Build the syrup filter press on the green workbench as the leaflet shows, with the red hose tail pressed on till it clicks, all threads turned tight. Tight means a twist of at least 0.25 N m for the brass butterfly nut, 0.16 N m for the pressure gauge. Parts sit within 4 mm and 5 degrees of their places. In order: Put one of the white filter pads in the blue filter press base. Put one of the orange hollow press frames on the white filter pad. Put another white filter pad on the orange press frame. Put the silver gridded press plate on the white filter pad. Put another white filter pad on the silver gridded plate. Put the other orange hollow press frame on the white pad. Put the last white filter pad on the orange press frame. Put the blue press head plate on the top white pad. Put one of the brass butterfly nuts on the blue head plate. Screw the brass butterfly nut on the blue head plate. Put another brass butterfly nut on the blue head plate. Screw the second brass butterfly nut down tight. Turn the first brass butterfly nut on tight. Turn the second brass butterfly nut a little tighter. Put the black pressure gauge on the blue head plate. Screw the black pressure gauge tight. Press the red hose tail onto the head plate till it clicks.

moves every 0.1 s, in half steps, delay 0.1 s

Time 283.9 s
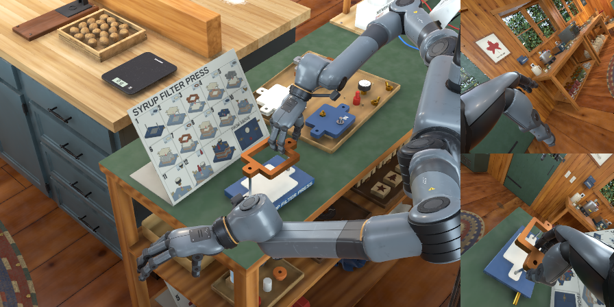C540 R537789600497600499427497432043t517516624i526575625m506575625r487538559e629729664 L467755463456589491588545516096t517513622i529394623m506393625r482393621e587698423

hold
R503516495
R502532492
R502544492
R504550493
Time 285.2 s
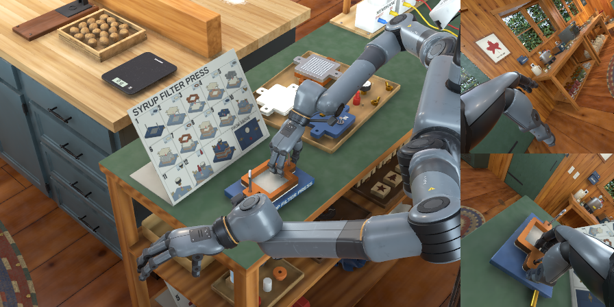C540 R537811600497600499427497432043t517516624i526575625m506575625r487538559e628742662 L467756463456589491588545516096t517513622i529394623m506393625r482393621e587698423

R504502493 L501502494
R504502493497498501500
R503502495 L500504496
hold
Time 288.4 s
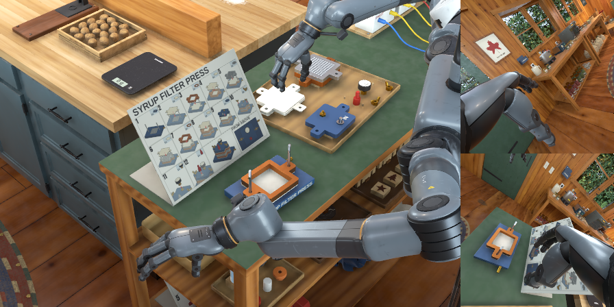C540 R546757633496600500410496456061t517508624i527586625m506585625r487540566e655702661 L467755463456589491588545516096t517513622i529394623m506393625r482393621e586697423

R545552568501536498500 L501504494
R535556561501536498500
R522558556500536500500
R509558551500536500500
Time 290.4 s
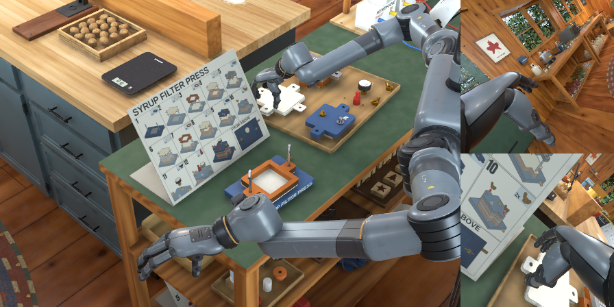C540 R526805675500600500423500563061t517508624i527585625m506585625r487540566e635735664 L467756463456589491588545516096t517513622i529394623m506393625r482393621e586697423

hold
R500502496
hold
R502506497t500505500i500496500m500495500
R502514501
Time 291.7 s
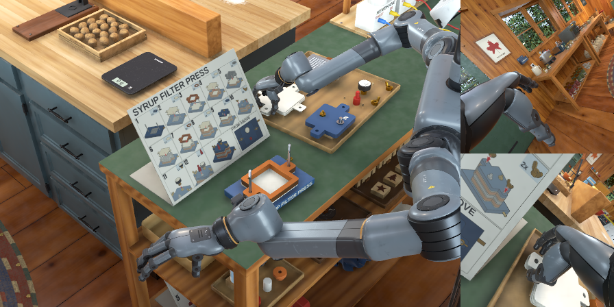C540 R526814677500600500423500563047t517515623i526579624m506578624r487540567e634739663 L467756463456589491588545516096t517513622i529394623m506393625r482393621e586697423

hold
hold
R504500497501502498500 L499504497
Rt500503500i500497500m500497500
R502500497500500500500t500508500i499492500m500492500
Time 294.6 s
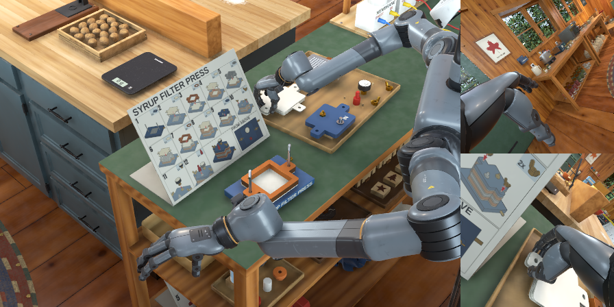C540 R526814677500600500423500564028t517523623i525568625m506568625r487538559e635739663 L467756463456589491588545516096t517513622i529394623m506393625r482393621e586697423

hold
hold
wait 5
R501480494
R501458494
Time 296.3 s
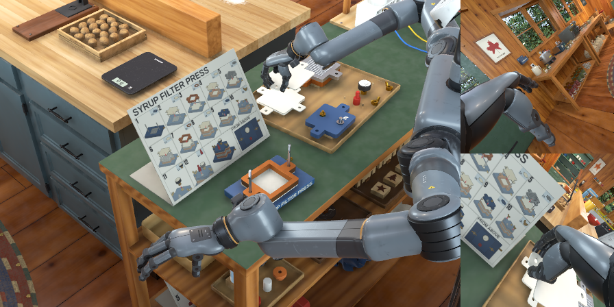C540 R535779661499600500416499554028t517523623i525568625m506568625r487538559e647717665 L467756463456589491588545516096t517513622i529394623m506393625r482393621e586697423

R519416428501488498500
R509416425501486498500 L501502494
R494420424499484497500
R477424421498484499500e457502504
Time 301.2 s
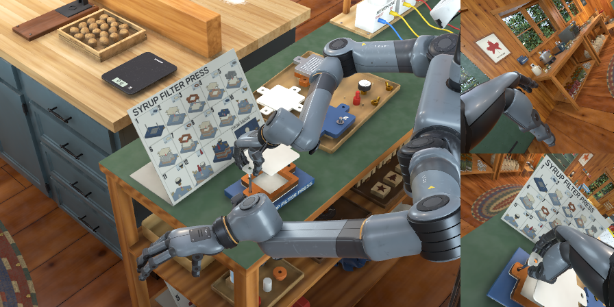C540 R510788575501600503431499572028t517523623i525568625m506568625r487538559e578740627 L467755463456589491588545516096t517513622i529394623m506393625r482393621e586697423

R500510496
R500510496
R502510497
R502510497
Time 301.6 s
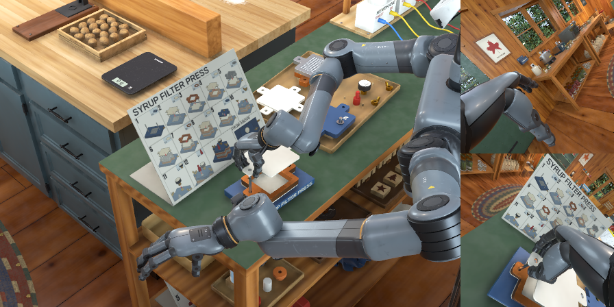C540 R510790575501600503431499572028t517523623i525568625m506568625r487538559e578741627 L467755463456589491588545516096t517513622i529394623m506393625r482393621e586697423

R500508496
R499506497
hold
hold
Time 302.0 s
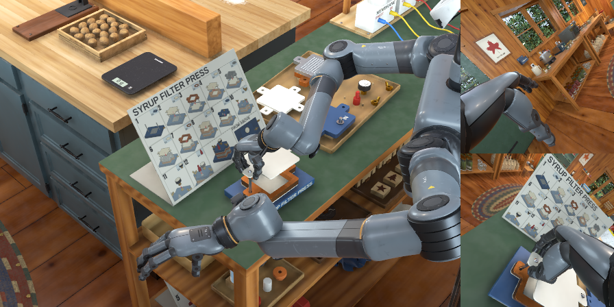C540 R510791575501600503431499572028t517523623i525568625m506568625r487538559e578742627 L467755463456589491588545516096t517513622i529394623m506393625r482393621e586697423

R502500497
R502508497
R503524495499500497500
R503540495
R500550496 L500504496
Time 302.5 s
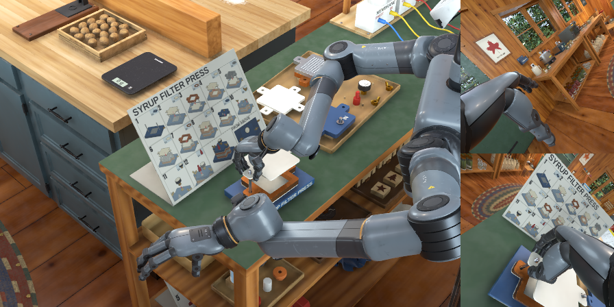C540 R510795574502600502430500572028t517523623i525568625m506568625r487538559e579744626 L467755463456589491588545516096t517513622i529394623m506393625r482393621e586697423

R500554496
R502552497
R502540497e514510517
R502526497e513502521
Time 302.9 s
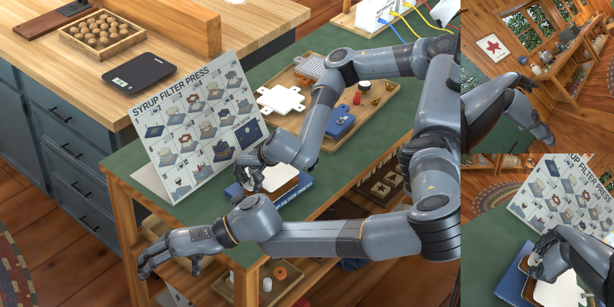C540 R510806574503600502431500572028t517523623i525568625m506568625r487538559e580748625 L467756463456589491588545516096t517513622i529394623m506393625r482393621e586697423

R499514497e512500520
R500506496e512498520 L501504494
hold
hold
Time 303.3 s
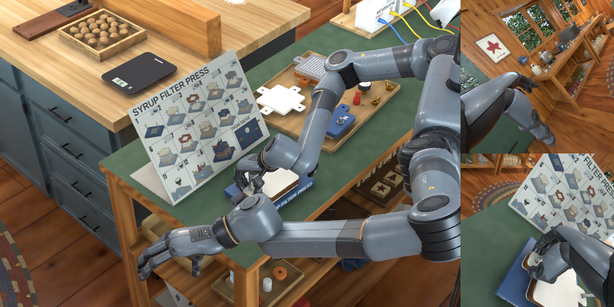C540 R510808574502600502431500572028t517523623i525568625m506568625r487538559e580748625 L467756463456589491588545516096t517513622i529394623m506393625r482393621e586697423

hold
Rt501513497i499493498m500494498
Rt500499500i500499500m500499500
Ri500501500m500501500
Rt500499500i500502500m500502500
Rt500499500i500502500m500502500
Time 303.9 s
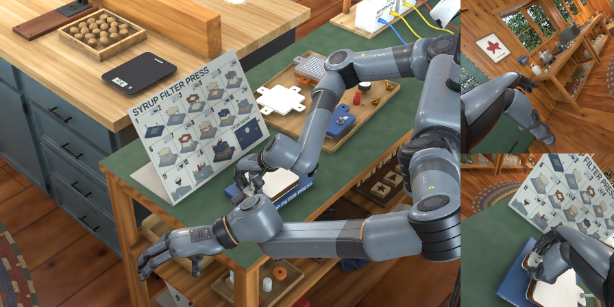C540 R510808574502600502431500572032t516521624i526570625m506570625r487538559e580748625 L467756463456589491588545516096t517513622i529394623m506393625r482393621e586697423

Rt500498500i500503500m500503500 L500502496
Rt500492500i501508500m500508500r500501503
Rt500494500r500501504
R501502498r500502506 L499504497
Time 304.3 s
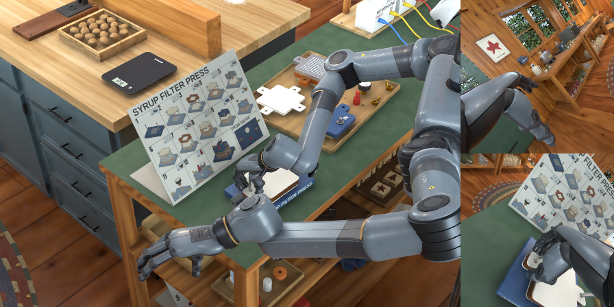C540 R510808574502600502431500572045t516516624i526577625m506577625r487538561e580748625 L467755463456589491588545516096t517513622i529394623m506393625r482393621e586697423

Ri500501500
Rt501500500m500500499r500501503
Rr500501502
R501492498t500501500
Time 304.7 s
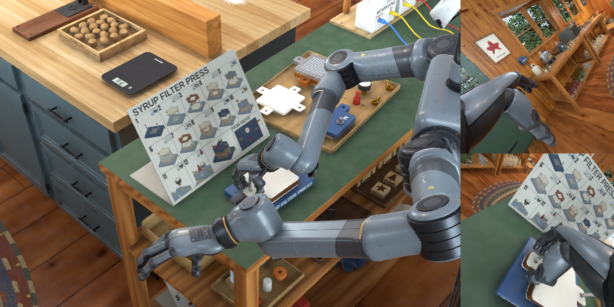C540 R510808574502600502431500572047t517515624i526578625m506578624r487540566e580748625 L467756463456589491588545516096t517513622i529394623m506393625r482393621e586697423

R499474497
R499450497
R499428497
R500416496500500500500e504462530
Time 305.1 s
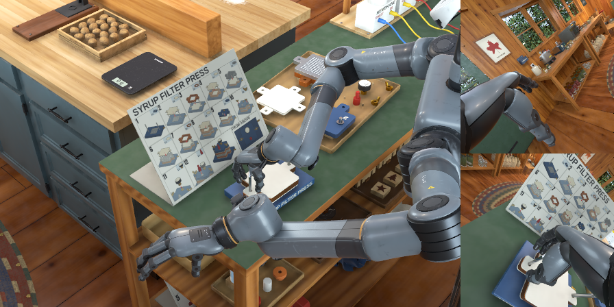C540 R510795574502600502430500572046t517516624i526578625m506578624r487540567e579745626 L467756463456589491588545516096t517513622i529394623m506393625r482393621e586697423

R502412497e504458530
R508424514502506505500e517466544
R521446544501514514500
R534470571500520521500
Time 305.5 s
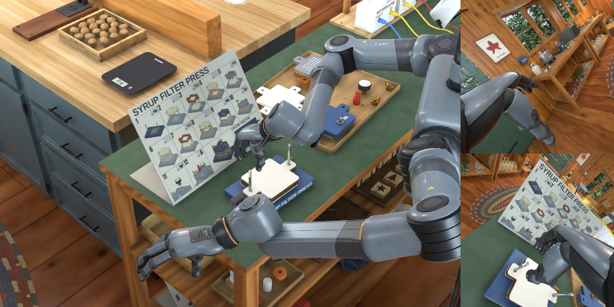C540 R513780581494600502436495577046t517516624i526578625m506578624r487540567e580738632 L467756462456589492588545516096t517513622i529394623m506393625r482393621e586697423

R541490587500522525500
R545504591500524525500e590506589
R546510594502528526500e596502583
R545510591503528524500e597498572
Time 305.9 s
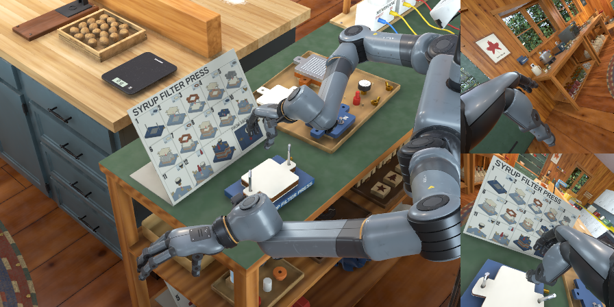C540 R520780601477597504451485586046t517516624i526578625m506578624r487540567e595740647 L467755463456589491588545516096t517513622i529394623m506393625r482393621e586697423

R544512590504526523500e598492563 L502504492
R544514593504528521500
R544514593506528517500
R544514593506528515500
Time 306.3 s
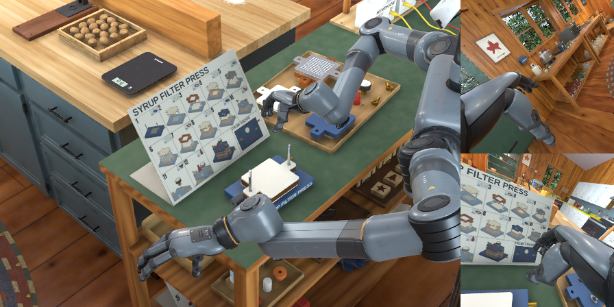C540 R529782623463592513473477593046t517516624i526578625m506578624r487540567e612740658 L468755463456589491588545516096t517513622i529394623m506393625r482393621e587697423

R543516592504526514500e589472533
R542518594504526509500e583468528 L498504495
R542516594503528506500e575468521
R542516594503528504500e565466515
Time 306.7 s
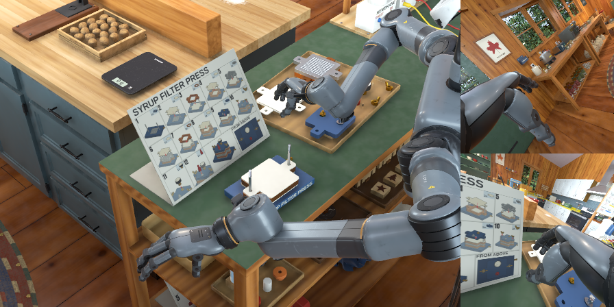C540 R538785645459589522495473596046t517516624i526578625m506578624r487540567e628736663 L467756463456589491588545516096t517513622i529394623m506393625r482393621e586697423

R542518594500528500500
R542520594497528498500 L499502497
R542520594495528497500
R542520594494528494500
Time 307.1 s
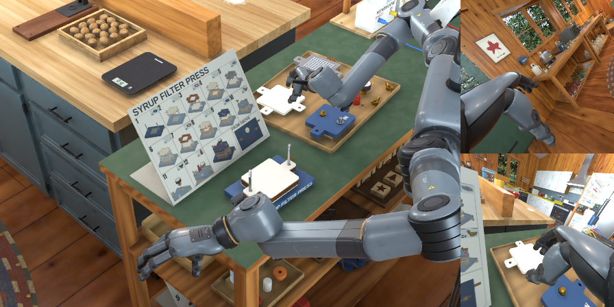C540 R547789667465589528515476596046t517516624i526578625m506578624r487540567e639730665 L467755463456589491588545516096t517513622i529394623m506393625r482393621e586697423

R539518595493526492500e524470502
R539518595490526490500
R539520595485528490500 L500504496
R541522596483528489500
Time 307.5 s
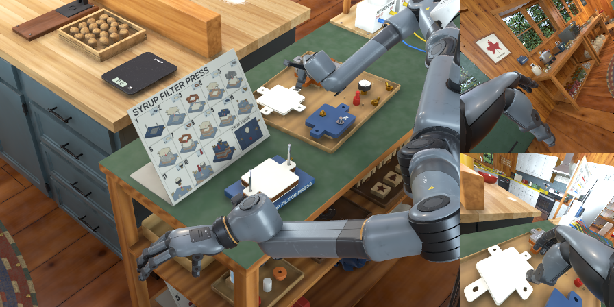C540 R556794689478594526534482593046t517516624i526578625m506578624r487540567e644724665 L467755463456589491588545516096t517513622i529394623m506393625r482393621e587697423

R541520596482526488500
R540520597480526487500
R538520597480526487500e467516502
R538520592480526487500
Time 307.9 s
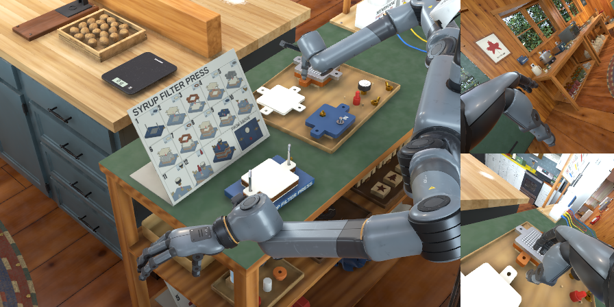C540 R566800715493599513553493585046t517516624i526578625m506578624r487540567e643723665 L467755463456589491588545516096t517513622i529394623m506393625r482393621e587697423

R535518586479524488500
R529516567483518490500 L501504494
R523510545490514494500
R515504522495508497500
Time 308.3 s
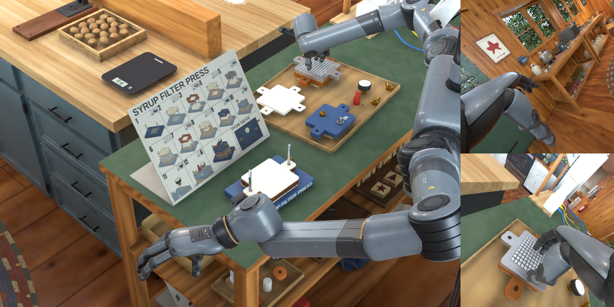C540 R571803728500600501563499578046t517516624i526578625m506578624r487540567e637727665 L467755463456589491588545516096t517513622i529394623m506393625r482393621e587697423

R509500505 L500504496
R503500495501500498500
hold
R501500494
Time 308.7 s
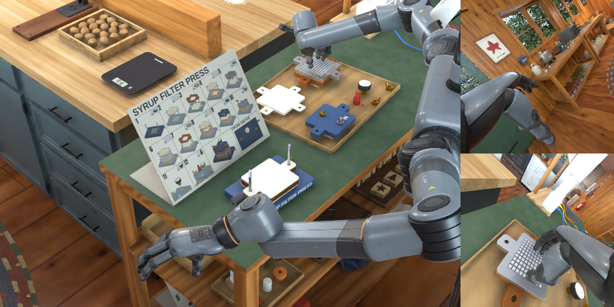C540 R572803729501600500563499577046t517516624i526578625m506578624r487540567e636728665 L467756463456589491588545516096t517513622i529394623m506393625r482393621e587697423

Rt500498500i500503499m500501500
R505500496t500486501i502517498m500509500r500500506
Rt500468497i503532493m500523498r500510529
Rt500457488i504540487m500541490r497548547
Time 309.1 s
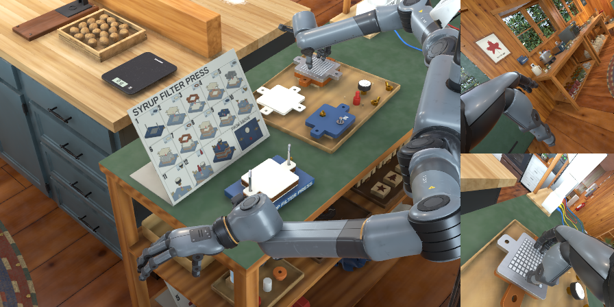C540 R572803729501600500563499577071t516503625i528594623m506587624r487540575e636728665 L467755463456589491588545516096t517513622i529394623m506393625r482393621e587697423

Rt501461482i504534484m500539486r494575536
Ri503523487r493575511
Rt500485489m500516490
Rm500508495
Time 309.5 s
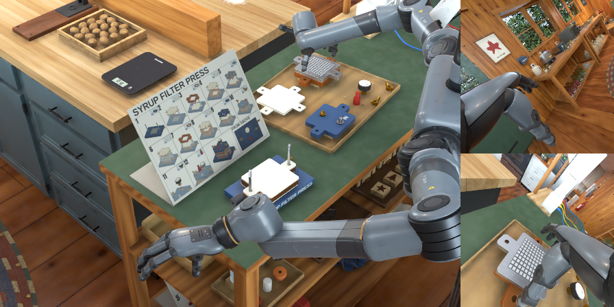C540 R572803729501600500563499577096t517467611i532630607m506628609r480622608e636728665 L467755463456589491588545516096t517513622i529394623m506393625r482393621e587697423

Ri500501499r499511494
hold
hold
R506514497499500502500
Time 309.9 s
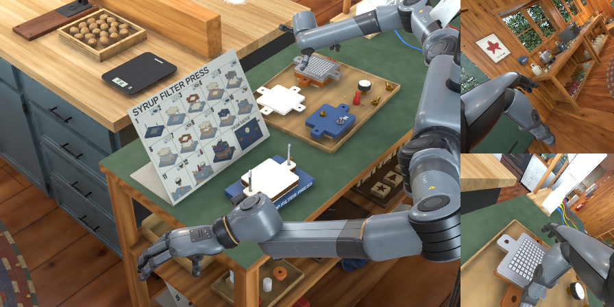C540 R572803729501600501563499577096t517464607i532630606m506631608r480630604e636728665 L467755463456589491588545516096t517513622i529394623m506393625r482393621e587697423

R507532499500500504500
R505542498
R503542495
R496530486
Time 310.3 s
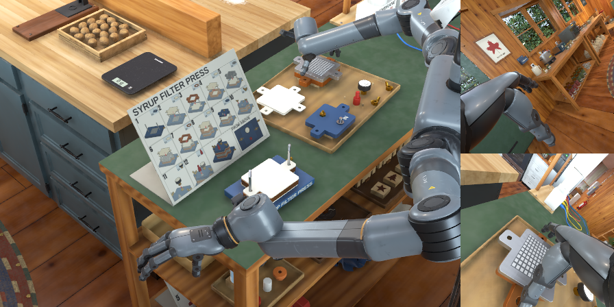C540 R572811730500600500563500578096t517464607i532630606m506631608r480631604e635732665 L467755463456589491588545516096t517513622i529394623m506393625r482393621e587697423

R489516475
R481504469
R478500465
R476500466
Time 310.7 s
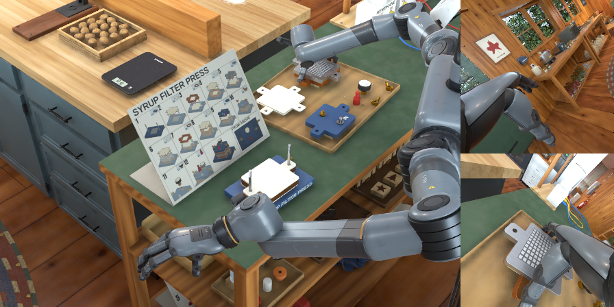C540 R568814724500600501563500577096t517464606i532631605m506631607r479631604e633734664 L468755463456589491588545516096t517513622i529394623m506393625r482393621e587697423

R480500470i500498501
R490500481i500498502
R500502491i500498502
Ri500498502
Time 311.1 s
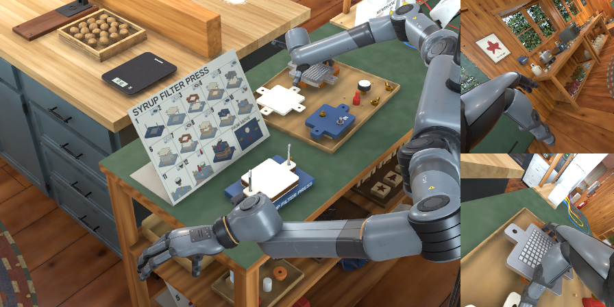C540 R565814721500600501563500578096t517464606i532631606m506631607r479631604e632734664 L467755463456589491588545516096t517513622i529394623m506393625r482393621e587697423

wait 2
Ri500498501
Ri500497501
R505500496t501506507i499494506m500495507r501495507
Rt502515512m500490507r501489508
Rt503524515i499494506m500486507r502484509
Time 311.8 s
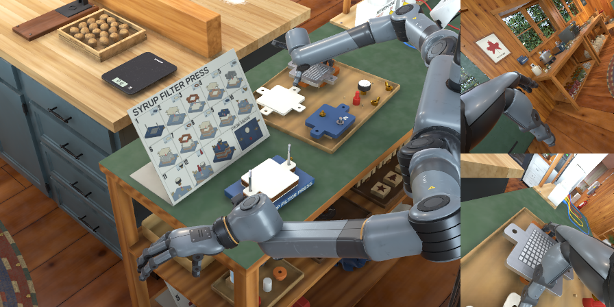C540 R566814722500600501563500577096t517466610i532629608m506629611r480629607e632734664 L467755463456589491588545516096t517513622i529394623m506393625r482393621e587697423

Rt502523510i499495504m500486506r500497504
R501500494t504534509i499494506m500483505r500497504
Rt504543508i499494505m500483504r501494506
Rt505546508i498484508m500482504r502483507
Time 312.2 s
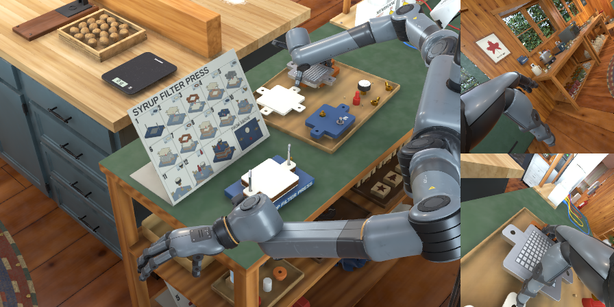C540 R565813721499600500563500578096t520480618i531628611m506623615r480624612e632734664 L468756462456589491588545516096t517513622i529394623m506393625r482393621e587697423

R505508498i498483509
R506512501t500538506m500481504
hold
Rt497535504m500481504
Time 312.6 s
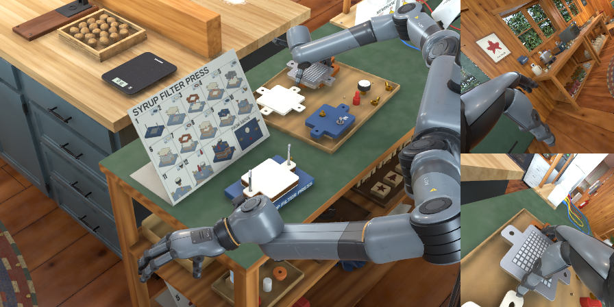C540 R565812721498600500563501578096t524489622i531625613m506621615r481620614e632734664 L468756462456589492588545516096t517513622i529394623m506393625r482393621e587697423

L497502501
Ri499486507m500482504
Rt499517504i500493504m500491502r501494503
Rt501500500i500501500m500501500r500501500 L498504499
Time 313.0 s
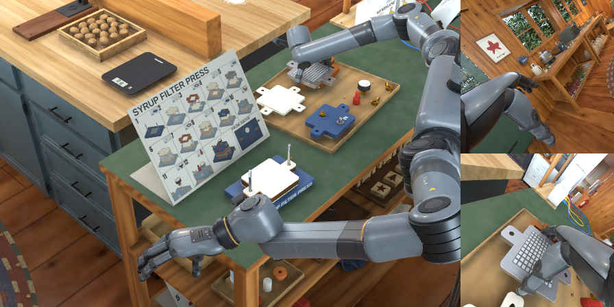C540 R565812721498600500563501578096t523488622i531624613m506620616r481620614e632734664 L467755462456589492588545516096t517513622i529394623m506393625r482393621e586697423

R502504497t500499500i500501499m500501499r500501499 L499504497
R502484497t500499500i500502499m500502499r500502499e472504496
R500464496t500499499i500501498m500502497r500502498
R503456495t500498498i500503497m500503497r500503498
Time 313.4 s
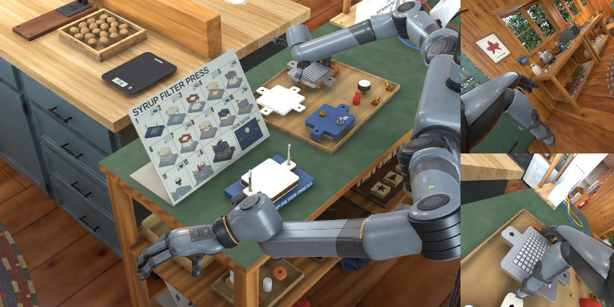C540 R565808722499600500563500578096t523486621i531626612m506623613r480622612e633731664 L467755463456589491588545516096t517513622i529394623m506393625r482393621e586697423

R504468493t498487491i501507492m500508493r499507493
Rt496482489i501506493r499507493
Rt495482489i500503496r499507493
R504502497t496484491i500499500r500503496 L500504500
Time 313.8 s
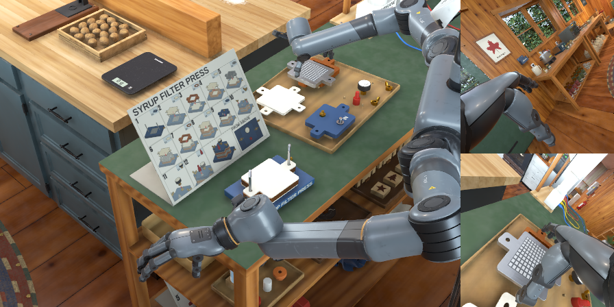C540 R565805721500600500563500578096t521478617i532632605m506630608r480629605e633730665 L467755462456589491588545516096t517513622i529394623m506393625r482393621e587697423

Rt497486490m500501500
Rt498493493 L500504496
hold
hold
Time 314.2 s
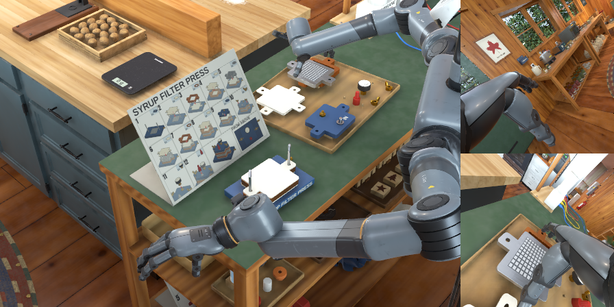C540 R566805721500600500563500578096t517464607i532631606m506631607r480630603e634729665 L467756463456589491588545516096t517513622i529394623m506393625r482393621e586697423

R504512497500504500500t500499499i500499500
R503526499500506500500
R500534496
R500534491500502500500
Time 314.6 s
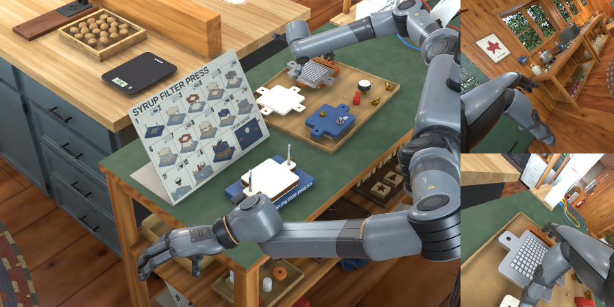C540 R565810722500600500565500576096t517463606i532629606m506631608r480630603e632732664 L467756463456589491588545516096t517513622i529394623m506393625r482393621e586697423

R502530492
R500522491 L501502494
R500512491
hold
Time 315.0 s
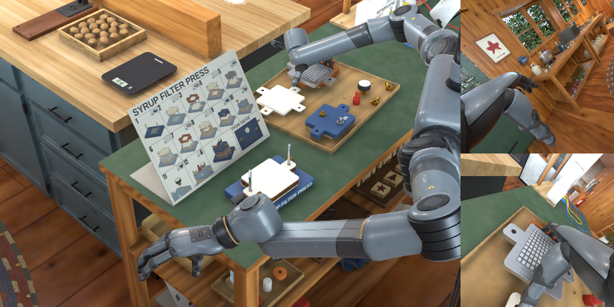C540 R565815721500600500566500575096t517463606i532630606m506631608r480630603e630735663 L467755463456589491588545516096t517513622i529394623m506393625r482393621e587697423

L500504496
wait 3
R505498496
hold
R506498497 L499504497
hold
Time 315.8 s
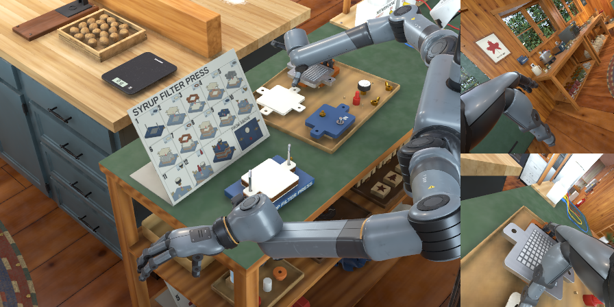C540 R565815721500600500566500576096t517463606i532630606m506631608r480630603e630735664 L467755463456589491588545516096t517513622i529394623m506393625r482393621e586697423

hold
hold
Rt501507507i499494506m500495507r501495507
R501500494t502516512m500490507r501490508 L501502494
R503500495t502524515i498486508m500486507r502484508
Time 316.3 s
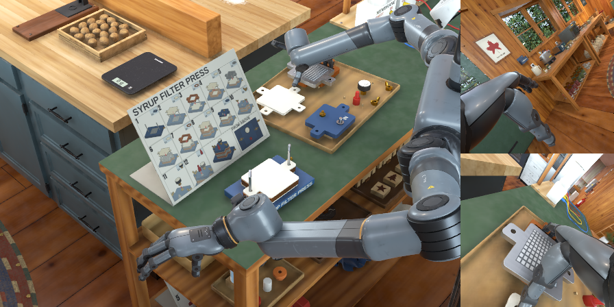C540 R565815721500600500566500575096t518469612i531626610m506627613r480626608e630735664 L467755463456589491588545516096t517513622i529394623m506393625r482393621e586697423

R501498494t502522511i499493506m500486506r502483508
R501500494t504533510i499494505m500483504r502483506
Rt504544509i499494505m500483504r502483506
Rt503546510m500483504r502483506
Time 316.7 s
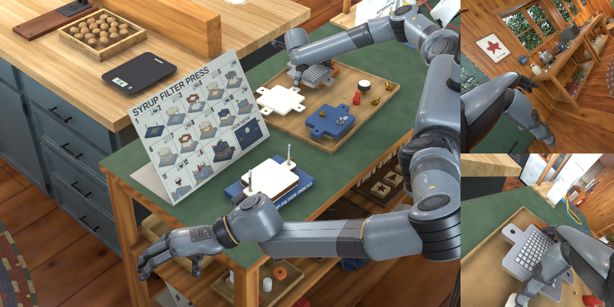C540 R565814721500600500565500576096t523480619i531625612m506620615r481619612e630735664 L467755462456589491588545516096t517513622i529394623m506393625r482393621e586697423

Rt499542508i499491505m500482504r502482506
Rt496535506i499489506m500480504r502481506
hold
Rt495533506
Rt495532506i500489506
hold
R502500497
R502496497
